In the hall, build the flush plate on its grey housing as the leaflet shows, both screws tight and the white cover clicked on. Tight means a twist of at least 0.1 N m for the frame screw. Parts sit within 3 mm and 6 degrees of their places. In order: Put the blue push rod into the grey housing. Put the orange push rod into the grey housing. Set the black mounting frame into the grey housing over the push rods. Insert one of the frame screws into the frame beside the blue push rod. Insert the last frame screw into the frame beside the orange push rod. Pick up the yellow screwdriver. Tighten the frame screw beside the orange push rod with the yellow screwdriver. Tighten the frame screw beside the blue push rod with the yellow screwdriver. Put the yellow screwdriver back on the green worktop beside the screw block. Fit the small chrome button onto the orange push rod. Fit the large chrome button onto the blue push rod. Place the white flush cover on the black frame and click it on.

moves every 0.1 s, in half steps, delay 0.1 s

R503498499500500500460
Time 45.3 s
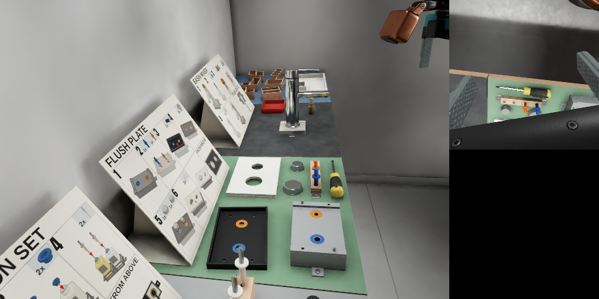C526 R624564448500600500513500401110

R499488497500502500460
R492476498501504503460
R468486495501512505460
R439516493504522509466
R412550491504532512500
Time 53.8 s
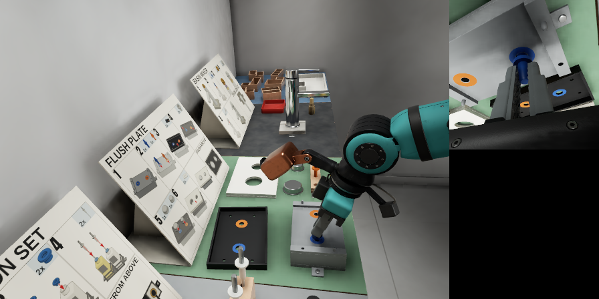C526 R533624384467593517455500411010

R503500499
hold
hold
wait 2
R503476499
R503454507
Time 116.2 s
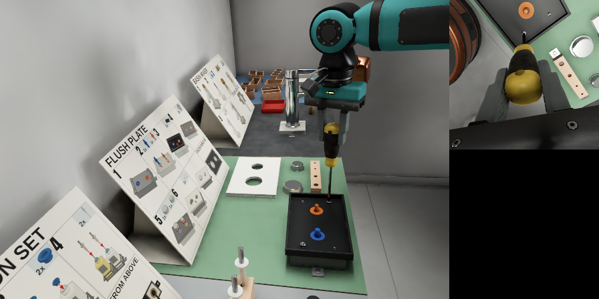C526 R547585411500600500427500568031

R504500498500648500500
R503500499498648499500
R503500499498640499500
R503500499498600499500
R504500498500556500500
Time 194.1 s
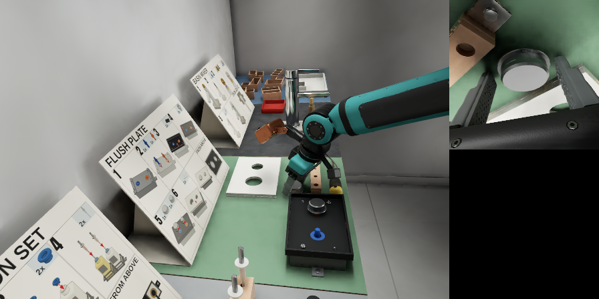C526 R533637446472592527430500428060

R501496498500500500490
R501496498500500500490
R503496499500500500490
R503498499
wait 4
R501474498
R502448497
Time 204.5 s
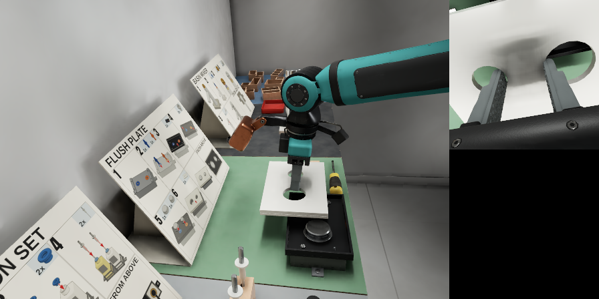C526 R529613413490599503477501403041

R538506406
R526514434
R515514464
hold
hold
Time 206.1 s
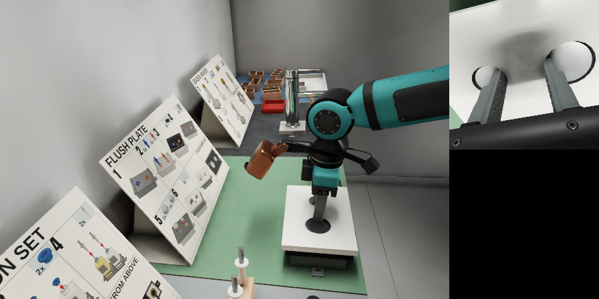C526 R536620395490599503477500403041

R503500499500500500507
hold
R501500498
hold
hold
hold
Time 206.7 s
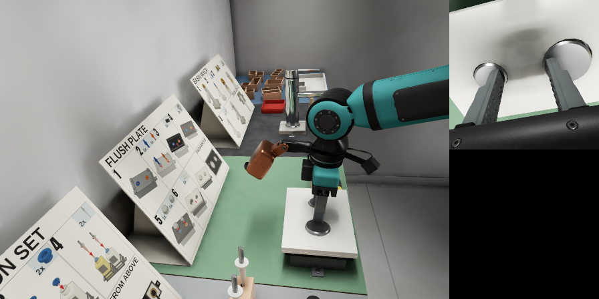C526 R536620395490599503477500403048

hold
R501494498
R501488498499500502460
R498486499499500502460
R497484498500500500460
hold
R498494499
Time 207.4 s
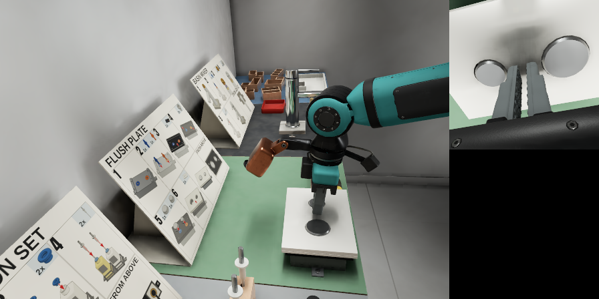C526 R536618395490599502477500403000

R501504498
R503512499
R503518499
R501520498
R501520498
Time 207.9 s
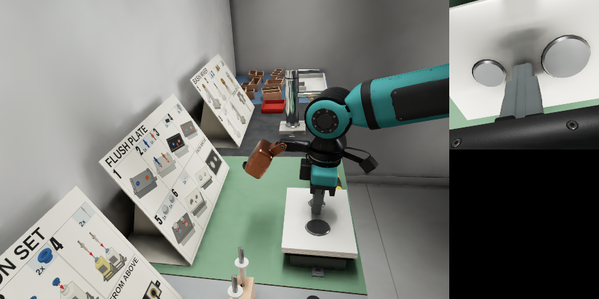C526 R535620395490599502477500403000

R501522498
R501528498
R501532498
R501532498
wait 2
R503516499
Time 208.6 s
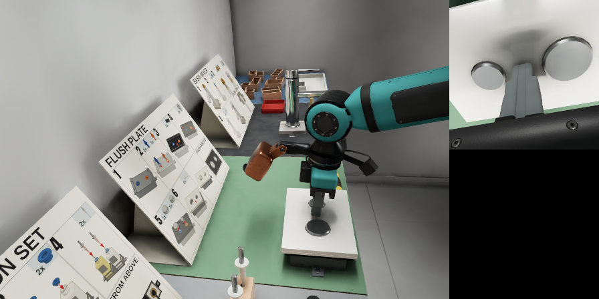C526 R535621395490599503477501403000

R503494499
R504460498499500502500
R508424495501500505540
R516392489503500514540
R529384480505500522540
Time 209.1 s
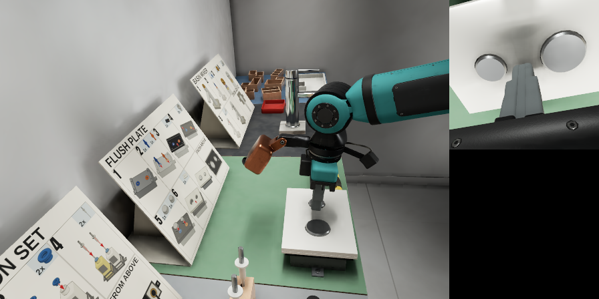C526 R535614395489599503477500403008

R539392474506500529540
R544404470508500533540
R540424473507500530540
R531446479506500525531
R519468488
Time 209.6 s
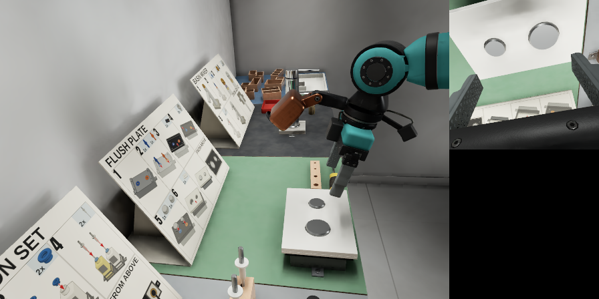C526 R543595390470595507477500403108

hold
hold
hold
hold
hold
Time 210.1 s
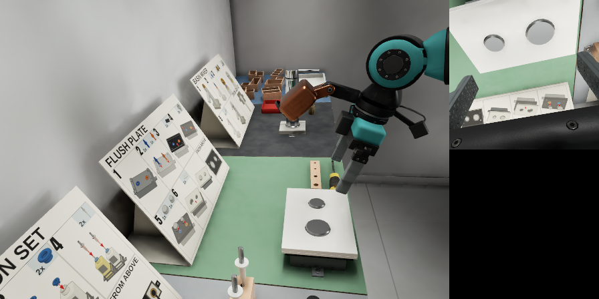C526 R544592389466594508477500403110

hold
hold
hold
hold
hold
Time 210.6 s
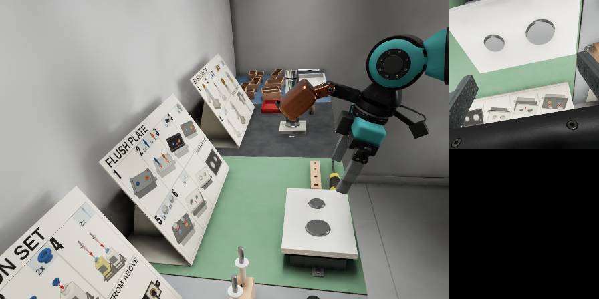C526 R544592389466594508477500403110

done
